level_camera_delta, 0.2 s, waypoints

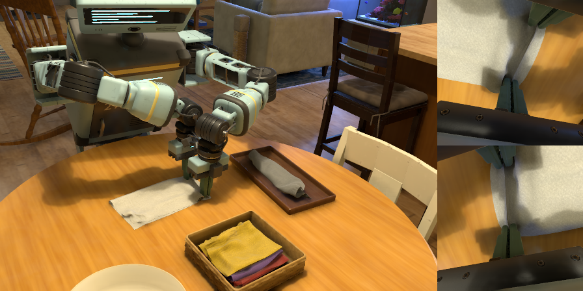R -60 704 1133, 3 100 -4, -79 0 -62, 2. L -4 703 1041, -6 100 2, 78 3 62, 2. Base. Camera 717, 2 47 88, 100 -5 0

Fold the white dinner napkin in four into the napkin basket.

R498505499500500501501 L500505499500500500501 B500500500
